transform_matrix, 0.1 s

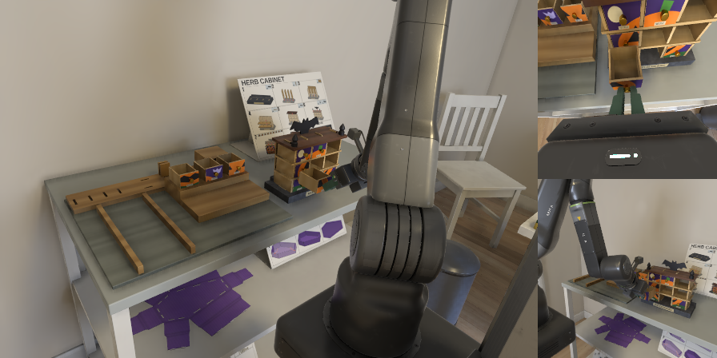R 401 -257 91, 71 0 -70, -1 -100 -1, 10. Base. Camera -162 448 547, 68 -58 -45, -62 -78 7
matrix: 0.704 -0.011 0.710 0.401 -0.012 -1.000 -0.004 -0.257 0.710 -0.006 -0.704 0.091; gripper: 0.010
base: 0.000 0.000 0.000

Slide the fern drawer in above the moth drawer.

matrix: 0.703 -0.011 0.711 0.402 -0.009 -1.000 -0.006 -0.313 0.711 -0.002 -0.703 0.095; gripper: 0.000
